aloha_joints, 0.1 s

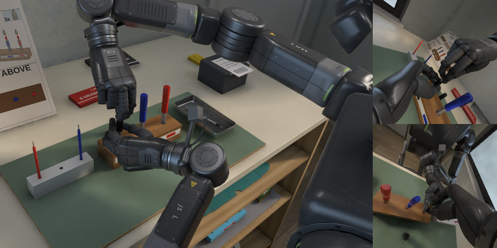R joints 107 11 -85 52 128 -109 -101, 525 -50 933, 0 0 -100, -87 48 0, 2, tips 14 39 125, 23 56 126, 6 55 125, -10 43 56, -22 42 51. L joints 49 6 -70 114 -40 -99 147, 521 -43 892, 85 -49 -21, -50 -87 0, 9, tips 16 -35 124, 23 -58 126, 7 -59 125, -10 -43 56, -22 -41 51. Torso joints 175. Base. Camera 136 432 1376, 35 -72 -60, -85 -51 12
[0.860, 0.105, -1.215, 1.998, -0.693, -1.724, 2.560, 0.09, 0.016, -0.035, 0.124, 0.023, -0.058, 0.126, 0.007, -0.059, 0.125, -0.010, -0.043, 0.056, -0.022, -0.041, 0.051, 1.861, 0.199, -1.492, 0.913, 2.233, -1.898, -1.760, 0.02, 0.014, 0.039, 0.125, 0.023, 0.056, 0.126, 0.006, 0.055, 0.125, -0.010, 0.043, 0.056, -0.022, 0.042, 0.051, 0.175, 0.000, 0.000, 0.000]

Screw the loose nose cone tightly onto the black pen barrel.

[0.861, 0.104, -1.214, 1.997, -0.692, -1.724, 2.560, 0.00, 0.018, -0.052, 0.118, 0.022, -0.049, 0.122, 0.006, -0.051, 0.121, -0.010, -0.043, 0.056, -0.022, -0.041, 0.051, 1.858, 0.206, -1.490, 0.914, 2.232, -1.892, -1.752, 0.00, 0.016, 0.050, 0.121, 0.022, 0.048, 0.123, 0.006, 0.053, 0.124, -0.011, 0.042, 0.056, -0.022, 0.042, 0.051, 0.175, 0.000, 0.000, 0.000]
